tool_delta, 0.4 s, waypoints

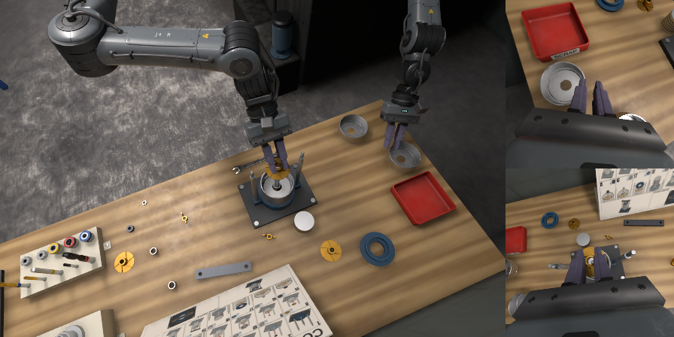R 20 596 284, 24 76 -60, -93 0 -36, 19. L 371 751 417, -10 77 -64, -99 0 16, 16. Base. Camera 821, -6 90 42, 100 7 0

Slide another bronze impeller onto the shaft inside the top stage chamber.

R499501501501500499481 L497492499501500499500 B500500500
